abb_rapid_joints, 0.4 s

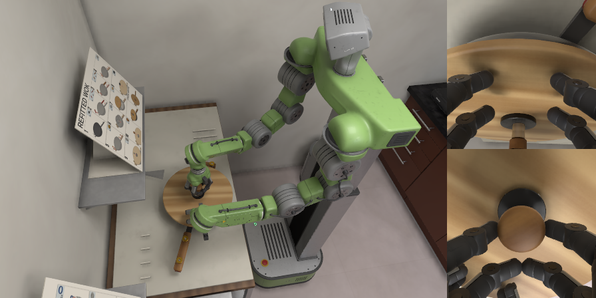R joints -26 3 56 53 60 -147 -123, 498 12 171, -1 0 -100, -87 -49 0, 36, tips 18 -25 147, 18 26 146, -18 7 141, -18 -7 141. L joints 6 -16 74 40 74 -123 -136, 505 109 135, 1 -52 -86, 100 3 0, 50, tips 18 33 146, 18 -33 146, -18 -33 147, -18 33 147. Torso joints 797. Base. Camera 539 723 1327, -12 -62 -78, -99 16 2
T_ROB_R: MoveAbsJ [-26.4,2.8,56.3,53.3,60.2,-147.5,-123.3], vmax, fine, tool0;
T_ROB_R: g_MoveTo 35.6;
T_ROB_R: Set_thumb [18.3,-25.4,146.5];
T_ROB_R: Set_index [18.4,26.2,146.3];
T_ROB_R: Set_middle [-18.4,7.1,141.0];
T_ROB_R: Set_ring [-18.4,-7.3,141.0];
T_ROB_L: MoveAbsJ [5.6,-15.7,73.9,39.8,74.1,-122.9,-136.5], vmax, fine, tool0;
T_ROB_L: g_MoveTo 49.6;
T_ROB_L: Set_thumb [18.2,32.8,146.4];
T_ROB_L: Set_index [18.4,-32.8,146.3];
T_ROB_L: Set_middle [-18.4,-33.4,147.0];
T_ROB_L: Set_ring [-18.4,33.4,146.6];
Set_torso [797.5];
Set_base [0.0,0.0,0.0];

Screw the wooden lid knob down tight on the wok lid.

T_ROB_R: MoveAbsJ [-25.7,3.7,63.0,41.5,53.2,-138.4,-79.2], vmax, fine, tool0;
T_ROB_R: g_MoveTo 20.7;
T_ROB_R: Set_thumb [18.5,-10.7,142.1];
T_ROB_R: Set_index [18.4,5.6,139.9];
T_ROB_R: Set_middle [-18.4,5.4,140.2];
T_ROB_R: Set_ring [-18.4,-5.5,140.2];
T_ROB_L: MoveAbsJ [5.7,-16.2,73.1,40.5,73.6,-121.8,-137.7], vmax, fine, tool0;
T_ROB_L: g_MoveTo 52.8;
T_ROB_L: Set_thumb [18.8,33.1,146.2];
T_ROB_L: Set_index [18.4,-35.8,148.3];
T_ROB_L: Set_middle [-18.4,-33.3,147.1];
T_ROB_L: Set_ring [-18.4,33.2,146.5];
